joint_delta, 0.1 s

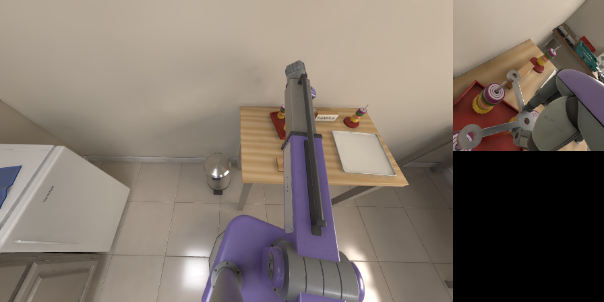R joints -13 93 241 -36 -84 73, 815 68 182, -3 -2 -100, 50 -87 0, 5, tips 18 28 122, 17 64 123, 7 32 70, -8 28 64, -17 31 57. Torso joints 706. Base. Camera 21 197 810, 49 19 -85, 36 -93 0

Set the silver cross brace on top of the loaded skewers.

R500495497498515479495t503522492i502478493m500500500r500500499l500500501 B500500500
